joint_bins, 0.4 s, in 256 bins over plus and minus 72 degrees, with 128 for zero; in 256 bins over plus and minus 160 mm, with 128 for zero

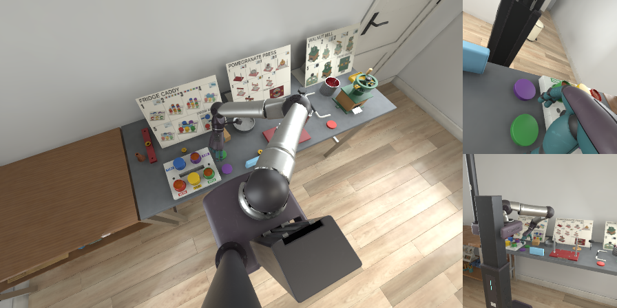R joints 49 98 66 91 -63 79 -115, 407 13 56, 0 0 -100, -87 49 0, 88, tips 15 -5 124, 24 99 125, 6 98 125, -10 40 66, -22 39 60. Torso joints 880. Base. Camera -1 128 903, 39 -17 -90, -40 -92 0

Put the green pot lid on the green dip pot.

126 132 124 124 126 125 127 195 128 135 128 128 123 128 128 123 128 128 128 128 128 128 128 128 128 128 128
